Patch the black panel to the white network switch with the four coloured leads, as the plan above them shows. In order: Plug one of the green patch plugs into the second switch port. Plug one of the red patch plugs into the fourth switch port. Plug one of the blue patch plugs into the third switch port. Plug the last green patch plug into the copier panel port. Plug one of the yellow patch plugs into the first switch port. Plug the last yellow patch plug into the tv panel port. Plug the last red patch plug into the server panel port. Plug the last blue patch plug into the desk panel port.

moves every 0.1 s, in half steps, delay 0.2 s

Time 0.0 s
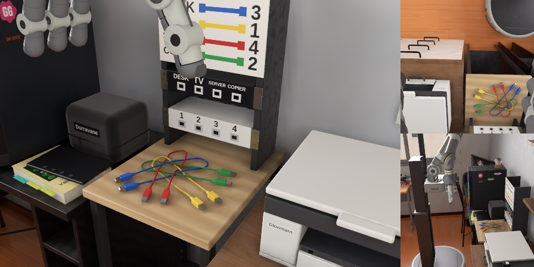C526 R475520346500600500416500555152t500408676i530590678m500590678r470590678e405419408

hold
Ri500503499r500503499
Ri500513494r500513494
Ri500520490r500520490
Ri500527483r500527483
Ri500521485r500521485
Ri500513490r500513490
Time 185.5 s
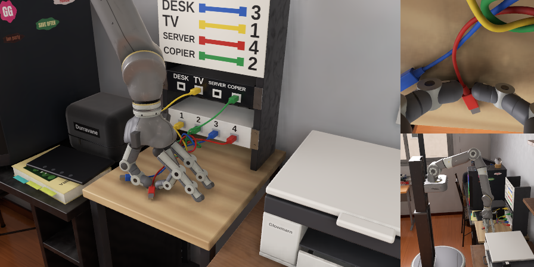C526 R471621432503599488592492462009t500483658i530624657m500515660r470624657e422465442

R492500478474522512500
R492500476474522512500
R493500481478518510500
R496500487485514508500
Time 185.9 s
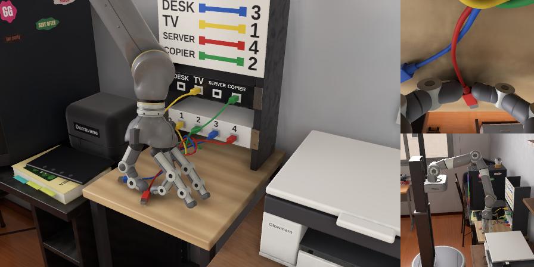C526 R469621426494596472587491451009t500483658i530624657m500515660r470624657e416474450

R499500494491506505500
hold
R498502498
hold
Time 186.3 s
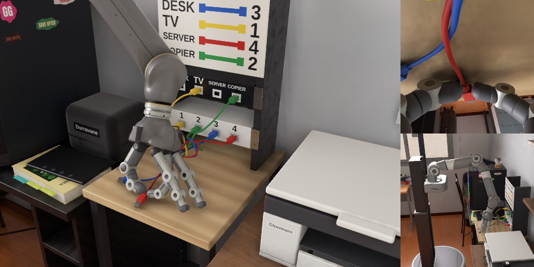C526 R468621423485591461582490444009t500483658i530624657m500515660r470624657e416481452

hold
R500502500500494498500
R500502498502486498500t500501500
Rt500505498i500497503m500493497r500497503
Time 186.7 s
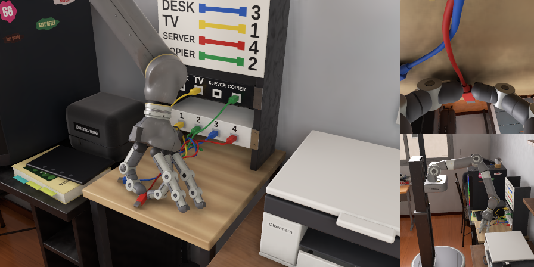C526 R467621423485591461582490444009t500483658i530624657m500515660r470624657e416481452

Rt500509496i500494505m500486493r500494505
Rt500511494i500493506m500482490r500493506
Ri500492506r500492506
Rt500512494i500492506m500482490r500492506
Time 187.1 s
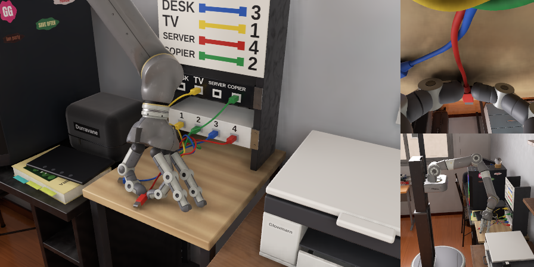C526 R467621423488591461585490449007t500484657i530622659m500515659r470622659e415480453

Ri500492506r500492506
Rt500512493i500492505m500482489r500492505
Ri500492505r500492505
R498502498500498500500i500492505r500492505
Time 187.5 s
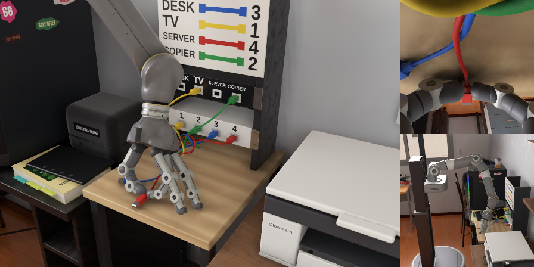C526 R468621423488591461585490449007t500484658i530614665m500514660r470612667e415480453

R493502495i500492505r500492505
R486498489498498502500i500492505r500493504
R475496482
R469492477498498502500i500492505
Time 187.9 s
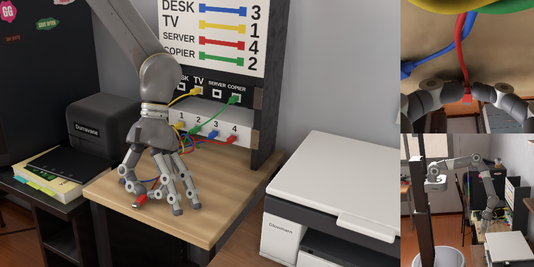C526 R467621422490591461586488450007t500484658i530611667m500515660r470602673e414480453

R475488478504500499500i500492505r500498501
R484480485513504494500t500508495i500492505m500486492
R497466495522506490500t500507496i500493503m500489494r500498501
R508456503529508485500t500506497i500496502m500491495
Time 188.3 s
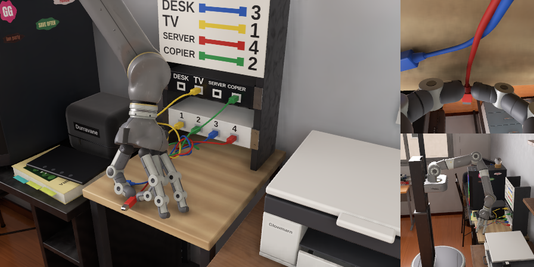C526 R462619418491591461586488451007t500484658i530603673m500515660r470598675e411476454

R511460508527508486500t500507496i500498501m500489494r500499500
R509472506518506491500t500508495i500498501m500487492
R506486503509504495500m500488493r500499500
R502496502t500505497m500492496r500498501
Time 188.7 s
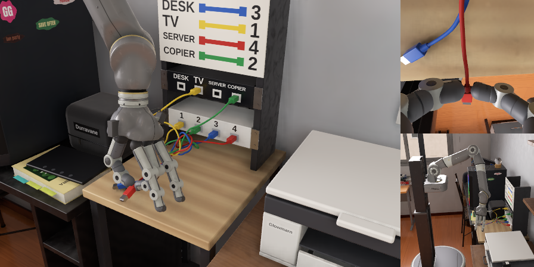C526 R463611419498598479582489444007t500484658i530597676m500514660r470596676e415459444

Ri500499500
Rr500499500
R502500500500502500500
R504496503500510500500
